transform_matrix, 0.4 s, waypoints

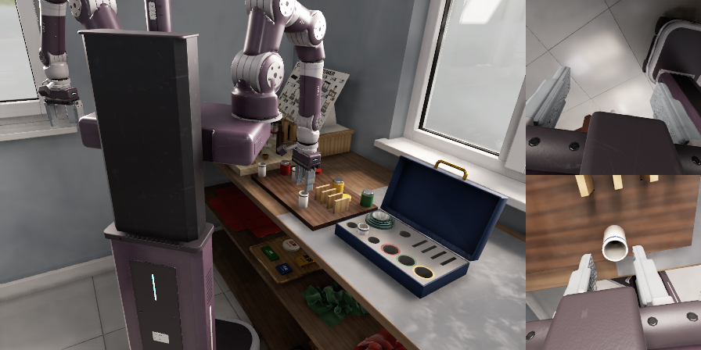R 276 -304 102, 0 0 -100, -75 -66 0, 44. L 203 517 257, 0 0 -100, 0 -100 0, 94. Base. Camera -825 -400 645, 89 19 -42, 22 -97 3
right matrix: 0.664 -0.748 -0.001 0.276 -0.748 -0.664 -0.004 -0.304 0.003 0.003 -1.000 0.102; gripper: 0.044
left matrix: 1.000 0.000 -0.001 0.203 0.000 -1.000 -0.002 0.517 -0.001 0.002 -1.000 0.257; gripper: 0.094
base: 0.000 0.000 0.000

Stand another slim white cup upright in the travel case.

right matrix: 0.664 -0.748 -0.001 0.276 -0.748 -0.664 -0.004 -0.306 0.003 0.003 -1.000 0.066
left matrix: 1.000 0.000 -0.001 0.204 0.000 -1.000 -0.001 0.517 -0.001 0.001 -1.000 0.257
